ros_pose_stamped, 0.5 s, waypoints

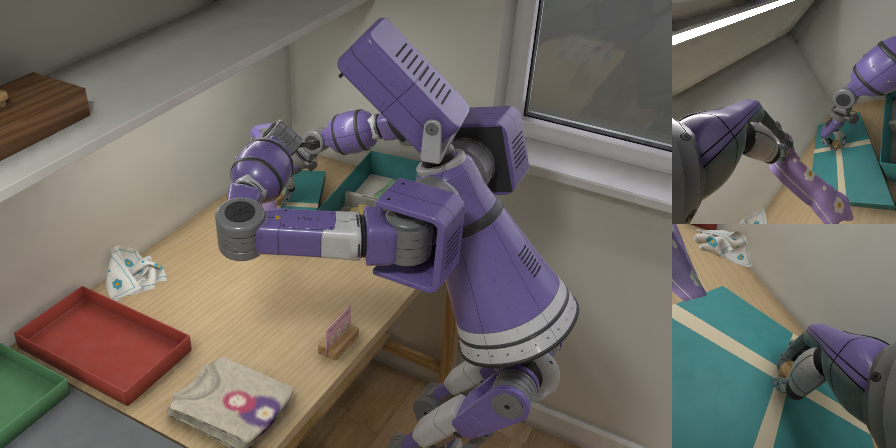R 672 -280 39, 1 3 -100, 92 40 2, 15, tips 16 35 122, 22 62 124, 4 69 124, -12 62 122. L 547 -59 323, 31 -26 -91, -70 59 -40, 0, tips 14 -49 122, 23 -58 128, 4 -42 123, -13 -47 122. Base. Camera -444 1368 1281, 41 -73 -55, -87 -49 0
right_pose: {position: {x: 0.6716, y: -0.2801, z: 0.0390}, orientation: {x: -0.547, y: -0.837, z: -0.017, w: 0.004}}
right_gripper: {position: 0.0152}
right_thumb: {thumb_x: 0.0160, thumb_y: 0.0352, thumb_z: 0.1223}
right_index: {index_x: 0.0220, index_y: 0.0621, index_z: 0.1241}
right_middle: {middle_x: 0.0042, middle_y: 0.0686, middle_z: 0.1242}
right_ring: {ring_x: -0.0125, ring_y: 0.0624, ring_z: 0.1219}
left_pose: {position: {x: 0.5469, y: -0.0585, z: 0.3226}, orientation: {x: -0.410, y: 0.889, z: -0.187, w: 0.087}}
left_gripper: {position: 0.0000}
left_thumb: {thumb_x: 0.0144, thumb_y: -0.0494, thumb_z: 0.1222}
left_index: {index_x: 0.0225, index_y: -0.0577, index_z: 0.1275}
left_middle: {middle_x: 0.0037, middle_y: -0.0419, middle_z: 0.1230}
left_ring: {ring_x: -0.0127, ring_y: -0.0472, ring_z: 0.1218}
base: {forward: 0.0000, left: 0.0000, turn_left: 0.000}

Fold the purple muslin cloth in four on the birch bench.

right_pose: {position: {x: 0.6699, y: -0.2811, z: 0.0234}, orientation: {x: -0.548, y: -0.837, z: -0.015, w: 0.006}}
right_gripper: {position: 0.0001}
right_thumb: {thumb_x: 0.0187, thumb_y: 0.0602, thumb_z: 0.1115}
right_index: {index_x: 0.0202, index_y: 0.0476, index_z: 0.1186}
right_middle: {middle_x: 0.0047, middle_y: 0.0596, middle_z: 0.1222}
right_ring: {ring_x: -0.0124, ring_y: 0.0620, ring_z: 0.1218}
left_pose: {position: {x: 0.5378, y: -0.0611, z: 0.3313}, orientation: {x: -0.409, y: 0.889, z: -0.189, w: 0.086}}
left_gripper: {position: 0.0003}
left_thumb: {thumb_x: 0.0194, thumb_y: -0.0750, thumb_z: 0.1075}
left_index: {index_x: 0.0190, index_y: -0.0312, index_z: 0.1159}
left_middle: {middle_x: 0.0047, middle_y: -0.0372, middle_z: 0.1202}
